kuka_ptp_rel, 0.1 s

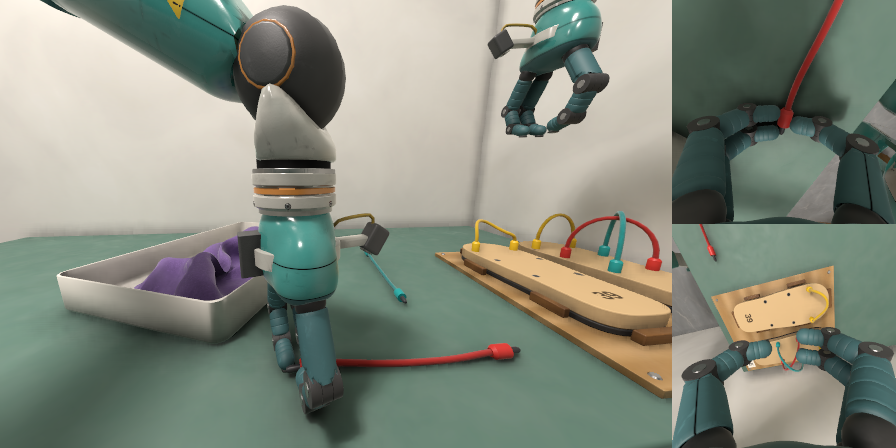R joints 152 65 -129 82 131 -80 29, 550 -266 219, 1 0 -100, 100 0 1, 24, tips 0 -21 130, 12 20 131, -12 20 131. L joints 124 45 -105 122 -88 60 -54, 361 44 -9, 0 0 -100, -90 -44 0, 9, tips 0 14 129, 12 -12 130, -12 -12 130. Torso joints 422. Base. Camera 194 5 161, 98 5 -20, 6 -100 0

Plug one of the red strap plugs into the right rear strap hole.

R: PTP_REL {A1 0.04, A2 0.03, A3 -0.01, A4 0.07, A5 -0.01, A6 0.01, A7 0.04}
L: PTP_REL {A1 0.20, A2 0.18, A3 0.16, A4 0.18, A5 0.25, A6 0.15, A7 -0.04}
L: SET_thumb({thumb_x 0.0, thumb_y -0.5, thumb_z -1.4})
